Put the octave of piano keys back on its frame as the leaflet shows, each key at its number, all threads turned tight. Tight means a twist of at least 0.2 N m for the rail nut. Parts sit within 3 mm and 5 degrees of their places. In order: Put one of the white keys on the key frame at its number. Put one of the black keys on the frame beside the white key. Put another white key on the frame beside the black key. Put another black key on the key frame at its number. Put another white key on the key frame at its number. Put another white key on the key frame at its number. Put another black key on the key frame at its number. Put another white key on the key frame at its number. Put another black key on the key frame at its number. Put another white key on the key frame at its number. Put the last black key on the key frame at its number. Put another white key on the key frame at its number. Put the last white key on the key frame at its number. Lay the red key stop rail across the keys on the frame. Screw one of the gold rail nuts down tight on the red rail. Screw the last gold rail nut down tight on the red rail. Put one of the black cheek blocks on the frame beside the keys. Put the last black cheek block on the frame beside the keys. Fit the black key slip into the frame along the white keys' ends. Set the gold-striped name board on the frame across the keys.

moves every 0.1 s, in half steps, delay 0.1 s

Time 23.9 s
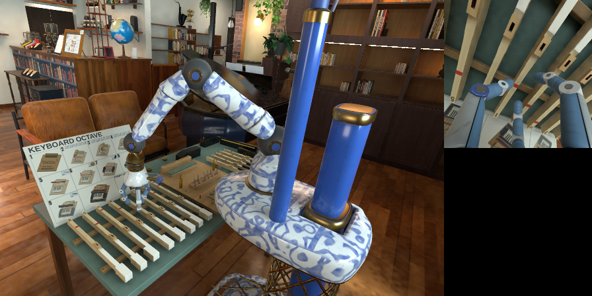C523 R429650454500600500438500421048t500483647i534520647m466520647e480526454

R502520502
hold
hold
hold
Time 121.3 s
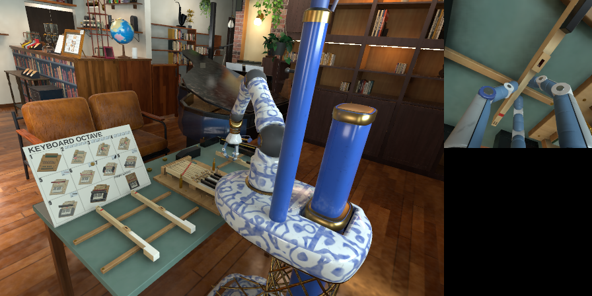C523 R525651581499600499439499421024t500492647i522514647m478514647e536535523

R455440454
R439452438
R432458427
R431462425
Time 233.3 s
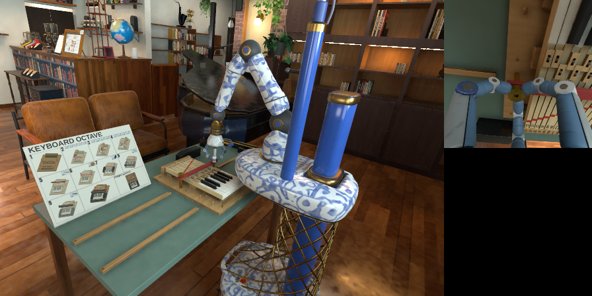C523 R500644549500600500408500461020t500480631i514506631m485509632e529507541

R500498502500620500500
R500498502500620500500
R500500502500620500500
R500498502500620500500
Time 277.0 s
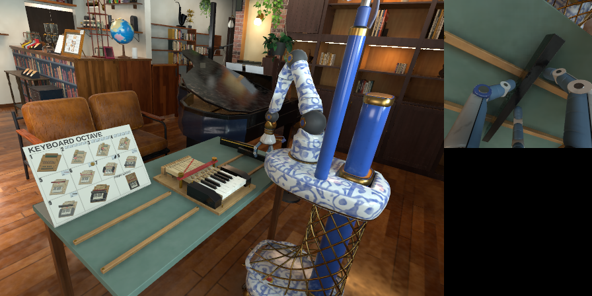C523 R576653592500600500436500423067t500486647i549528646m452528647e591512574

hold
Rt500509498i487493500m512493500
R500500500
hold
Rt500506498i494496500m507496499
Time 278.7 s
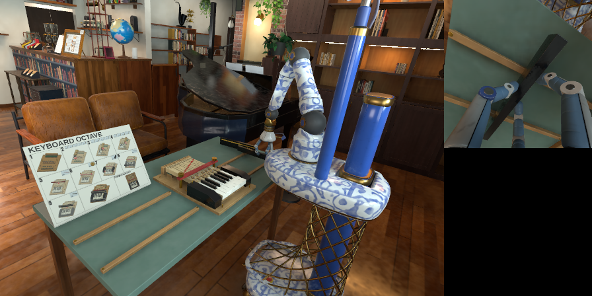C523 R575647591501600500439501421042t500493646i534522646m466521646e593508569

R417460441500462500500
R407470434500458500500
R410470428500456500500
R417470423500454500500
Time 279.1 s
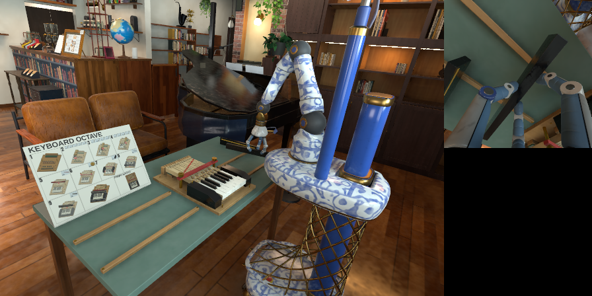C523 R559637580501600501461502408042t500493646i534521646m466521646e588502558

R421468418500452502500
R428468413500450502500
R437466408500450502500
R448466401500450502500
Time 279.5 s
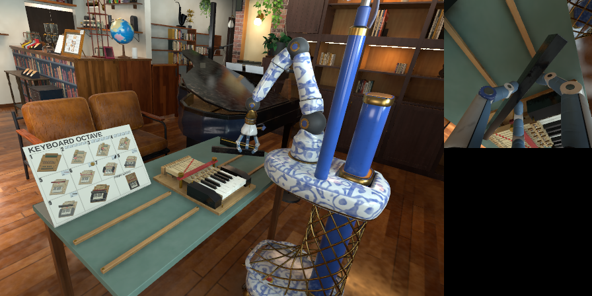C523 R542631563501600503495503400042t500493646i534521646m466521646e583500550

R458466396500450502500
R471468392500450500500
R482472387500450500500
R492478384498452502500
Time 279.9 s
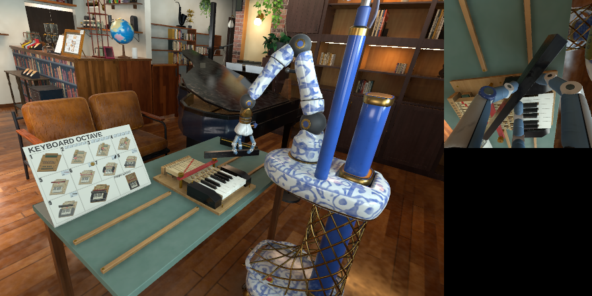C523 R533624542499600504531504405042t500493646i534521646m466521646e582497540

R500484385498454502500
R508490384498454502500
R512502385498454500500
R515528395498460500500
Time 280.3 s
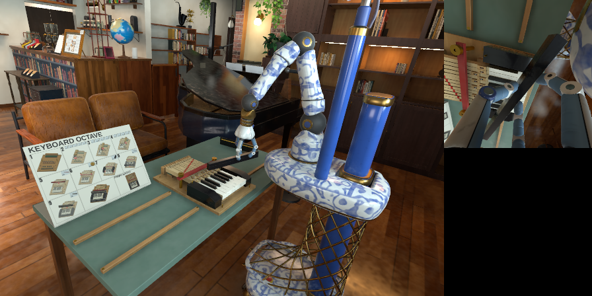C523 R533620518497600504562505421042t500493646i534521646m466521646e583495532

R513556411498466500500
R509580445498480500500
R505588474498492502500
R503570494498498502500
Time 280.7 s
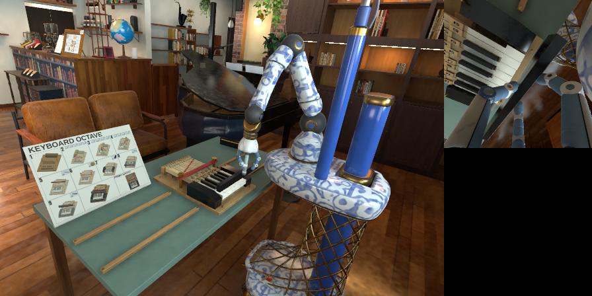C523 R535631500497600504579505439042t500493646i534521646m466521646e569500528

R502544500
R502520502
hold
hold
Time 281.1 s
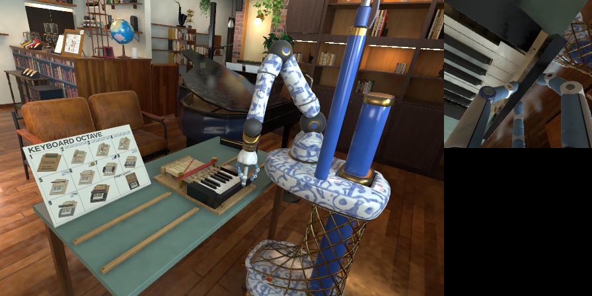C523 R535641499497600503579504439042t500493646i534521646m466521646e559505524

hold
R498506504
R497512506498498498500
R497516510496498498500
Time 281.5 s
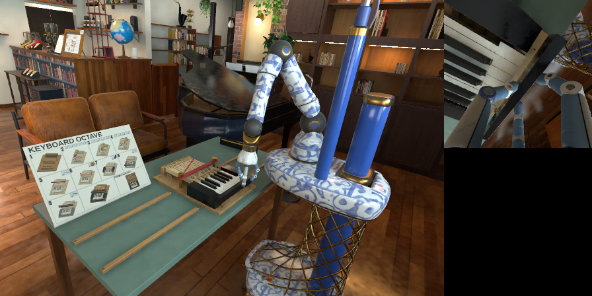C523 R535642500496600503579505439042t500493646i534521646m466521646e558505524

R497518512496498498500
R497518510
R497518506
R498516502
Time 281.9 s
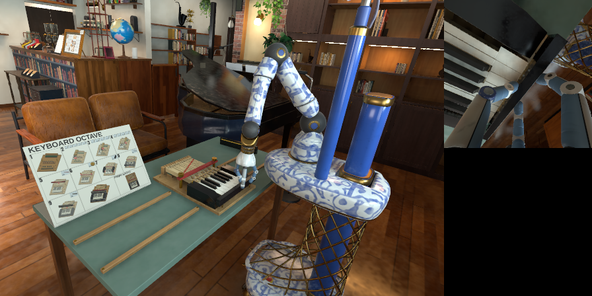C523 R534646502498600501580502440042t500493646i534521646m466521646e555508526

R500512500
R500506500
hold
Rt500505497i503498501m497500501
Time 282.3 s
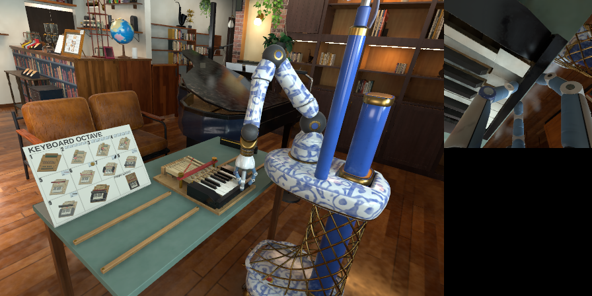C523 R534648502498600501580502440042t500493646i534522646m466521646e553510524

Rt500507495i505498501m495499501
R500502500498500500500t500498497i512504500m488505500
Rt500493498i517507500m483507500
Rt500490499i518508499m482507499
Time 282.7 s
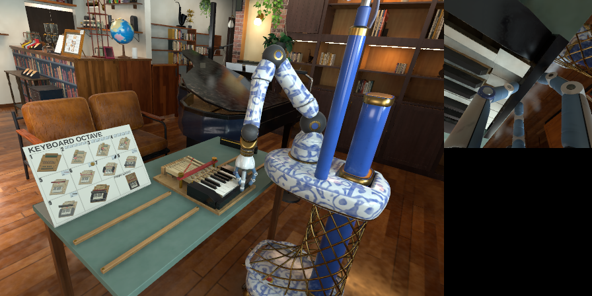C523 R534648502498600501580502440048t500493645i538524647m462524647e552510524

Rt500485502i512508498m488506498
Rt500494503i500502499m500501499
Rt500501503i494499500m506499500
Rt500509503m507498501
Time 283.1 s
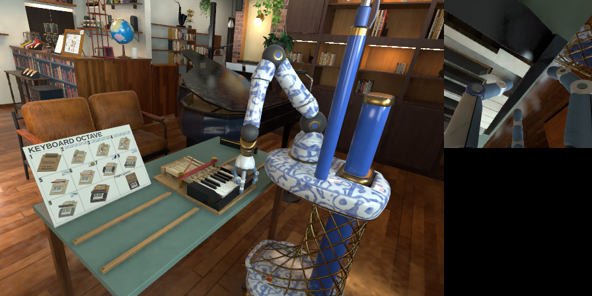C523 R534648502498600500580502440080t500481645i554532646m446531646e553510524

Rt500509502i496498501
R502504498t500509501i498499500
Rt500508499
Rt500504499
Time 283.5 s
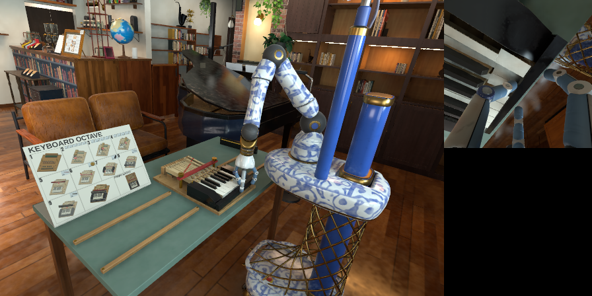C523 R534648502498600500580502440064t500491647i548529647m453529647e553509524

Rt500498498
Rt500491499
Rt500491499
Rt500491498
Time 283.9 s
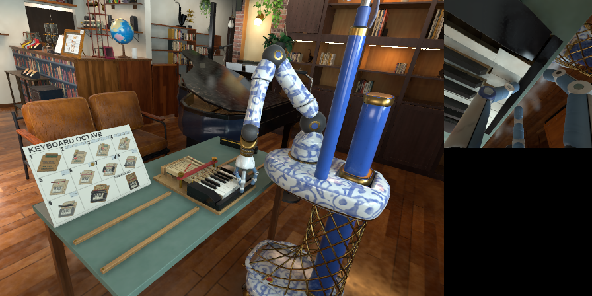C523 R534648501498600500580502440063t500492645i547529646m453529647e553510524

R500498500t500489500
R500486500t500494502
R500470504t500501503
R494448517500504500500t500508502
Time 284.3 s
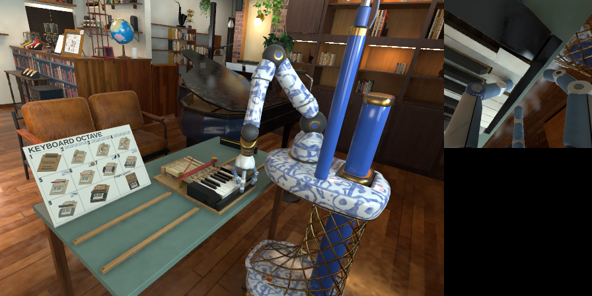C523 R534647501498600500580502440071t500480645i547529646m453529647e553509525

R488436535500512500500t500511501
R478452566500522498500t500505500i500499500m499500500
R466476595500532498500t500500499i501499500
R460490610500536498500t500497500
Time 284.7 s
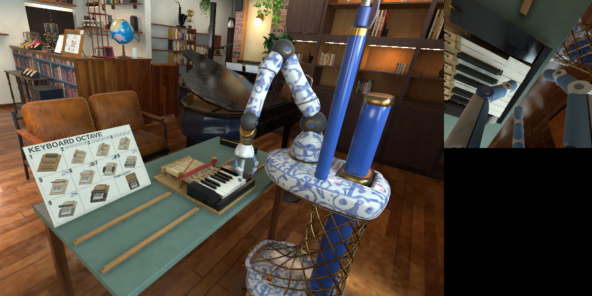C523 R532637509498600501575502434064t500490647i547529646m453529647e564504535

R462494610500536498500
R464494610502538498500
R466494611502538498500t500499500
R472496613502538498500i501500500
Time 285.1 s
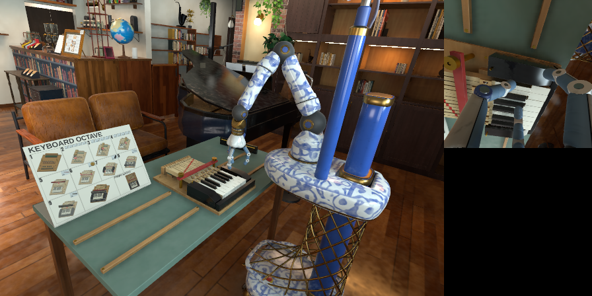C523 R524635531500600501555501416066t500487647i548528646m452529647e567505547

R480498614502538498500
R488498615502540500500
R496500614502540500500
R504500615502540498500
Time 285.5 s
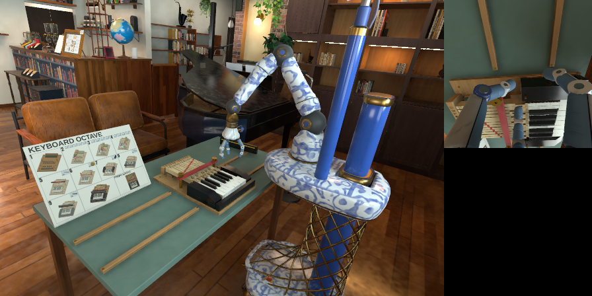C523 R519634555502600501529500404067t500486647i548528646m452529647e570509557

R512500614502540498500
R521500611502540498500
R530500613500540498500
R537504609500540498500
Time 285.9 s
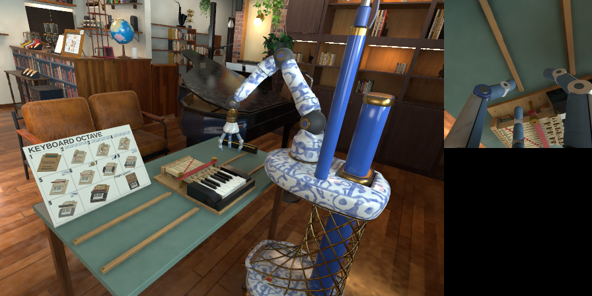C523 R522634579503600500500500400067t500486647i548528646m452529647e573512565

R543508606500538500500
R550514601500538498500
R556516600502536498500
R558518600502536498500
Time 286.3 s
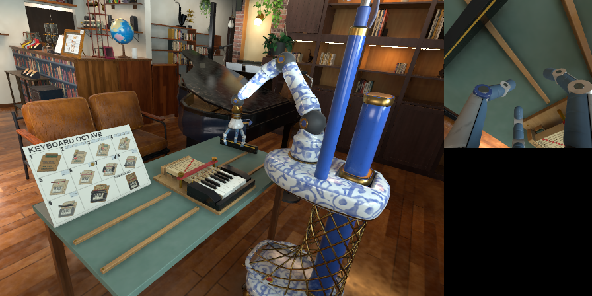C523 R530636601504600498472499404067t500486647i548528646m452529647e578517574

R558516598500536500500
R555516589500534500500
R551516581500530498500
R535512559502522498500
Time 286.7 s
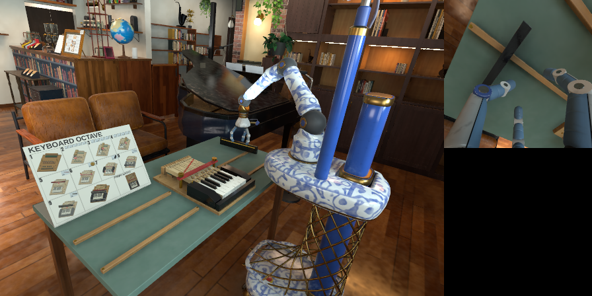C523 R542639621504600497448499415067t500486647i548528646m452529647e584523582

R522506535502514500500
R510502515
R503500504
hold
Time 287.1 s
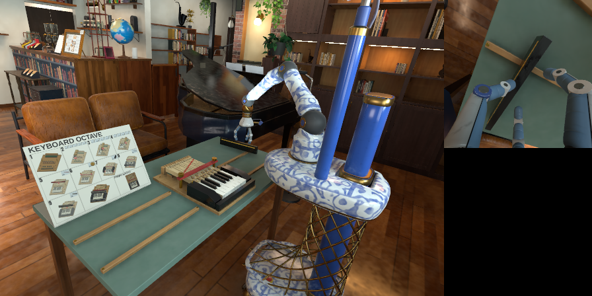C523 R548641630504600496438500421067t500486647i548528646m452529647e586527585

hold
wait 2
R500510502
R499520506
R499532506
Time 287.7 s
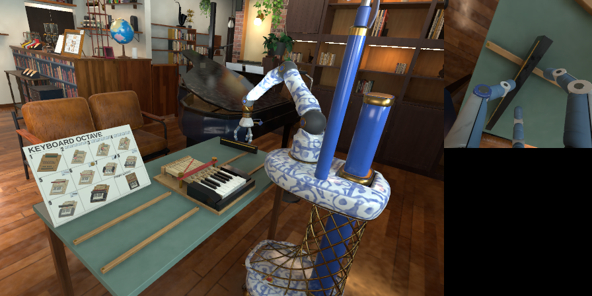C523 R548642630504600497439500421067t500486647i548528646m452529647e586527586

R499536506
R500534504
R500526502
hold
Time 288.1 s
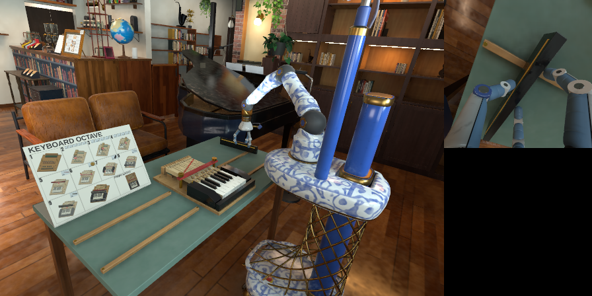C523 R548649631504600497439500421067t500486647i548528646m452529647e584532588

R500502500
hold
R500500500
Rt500509498i491495500m509494500
Ri487493500m512492500
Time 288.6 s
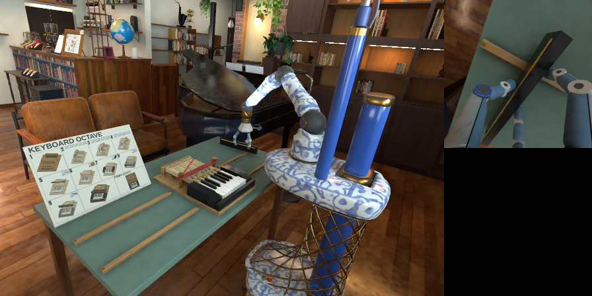C523 R548651631504600497439500421067t500487647i548528646m452528647e584533589

hold
Rt500505498m508495499
Rt500508497i494495500m509493498
Rt500510496i493493500m510490498
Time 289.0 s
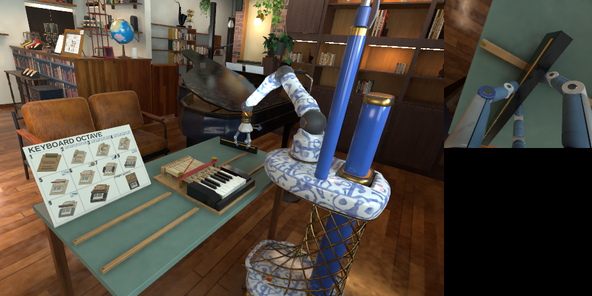C523 R548651631504600497439500421047t500493646i537523647m463523647e584533589

Rt500512495i493491499m509488497
Rt500513494i493490499m508487497
Rt500514492i494489498m505486497
Rt500515490i495488497m503485497
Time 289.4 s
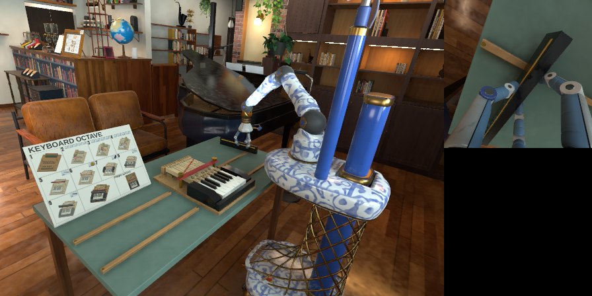C523 R548651631504600497439500421043t500493647i535522647m466522646e584533589

hold
hold
R500486500
R498470498
